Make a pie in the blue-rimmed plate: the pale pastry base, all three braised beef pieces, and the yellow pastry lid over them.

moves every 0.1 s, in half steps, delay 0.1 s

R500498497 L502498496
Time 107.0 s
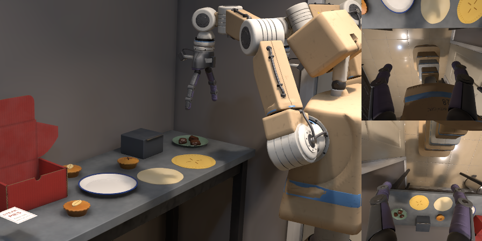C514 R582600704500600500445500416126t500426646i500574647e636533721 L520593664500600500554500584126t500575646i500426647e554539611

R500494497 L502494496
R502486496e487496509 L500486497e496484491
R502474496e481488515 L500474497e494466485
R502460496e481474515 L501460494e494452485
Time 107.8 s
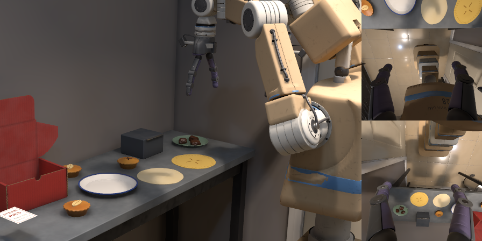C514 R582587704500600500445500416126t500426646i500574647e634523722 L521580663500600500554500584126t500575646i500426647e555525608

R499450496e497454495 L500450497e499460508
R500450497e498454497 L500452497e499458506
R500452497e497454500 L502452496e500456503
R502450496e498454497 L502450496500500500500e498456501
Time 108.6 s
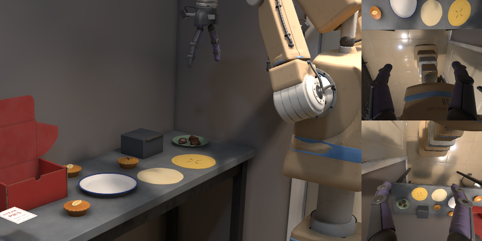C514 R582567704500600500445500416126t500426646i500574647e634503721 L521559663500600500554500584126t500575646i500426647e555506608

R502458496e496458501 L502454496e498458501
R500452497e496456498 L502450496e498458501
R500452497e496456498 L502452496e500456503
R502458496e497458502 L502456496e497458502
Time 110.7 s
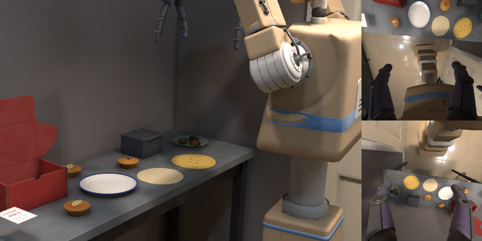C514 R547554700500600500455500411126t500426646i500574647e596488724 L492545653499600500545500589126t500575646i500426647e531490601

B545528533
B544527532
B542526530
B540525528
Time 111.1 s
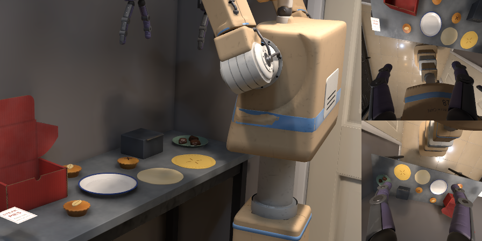C514 R519554694500600500463500407126t500426646i500574647e566488722 L468545642499600500537500593126t500575646i500426647e513490593

B535521524
B530518521
B523514517
B517510513
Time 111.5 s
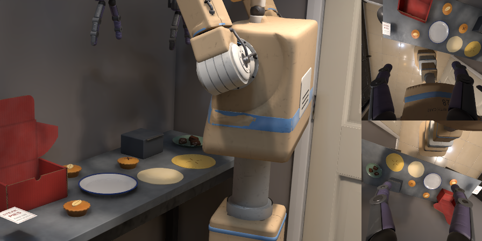C514 R500554688500600500469500405126t500426646i500574647e546488719 L452545633499600500531500595126t500575646i500426647e500490587

B510506507
hold
hold
hold
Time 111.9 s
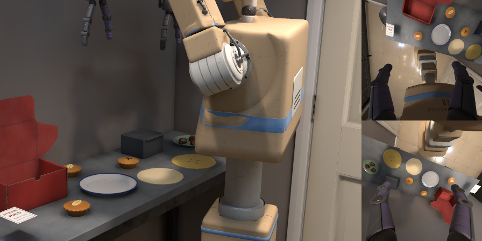C514 R497554687500600500470500405126t500426646i500574647e542488718 L450545631499600500530500596126t500575646i500426647e498490586

hold
hold
hold
hold
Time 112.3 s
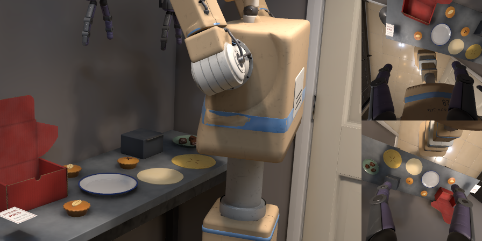C514 R496554687500600500470500405126t500426646i500574647e541488718 L449545631499600500530500596126t500575646i500426647e497490586

hold
E499500
E485502
R501498497 E457506
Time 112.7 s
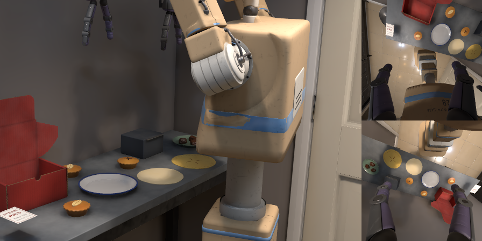C514 R497554687500600500470500405126t500426646i500574647e542488718 L450545631499600500530500596126t500575646i500426647e498490586

E421511
E390516
E373519
E373519
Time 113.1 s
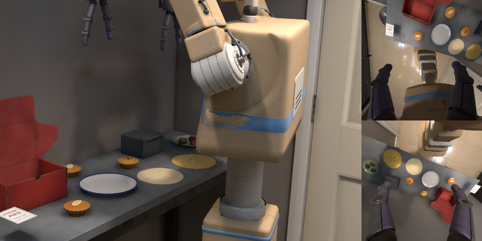C514 R496554687500600500470500405126t500426646i500574647e542488718 L449545631499600500530500595126t500575646i500426647e497490586

E390516
E421511
hold
hold
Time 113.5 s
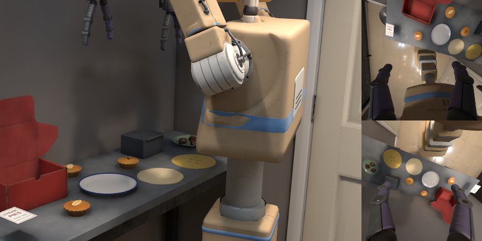C514 R496554687500600500470500405126t500426646i500574647e542488718 L449545631499600500530500596126t500575646i500426647e497490586

hold
hold
hold
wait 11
R502516496t500512500i500488500e497504505 L496500480e493504501
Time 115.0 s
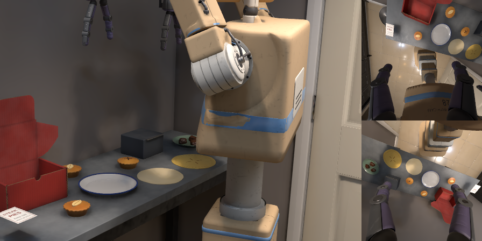C514 R496554687500600500470500405126t500426646i500574647e542488718 L449545631499600500530500596126t500575646i500426647e497490586

R499538497e496508514 L492500461e491500491
R498566499t500511500i500489500e491514520 L486498441e486496483
R496588498500498500500t500507499i500490499e477526527 L482496428e484496477
R496600498t500506500i500489500e462538531 L483500433e482500481
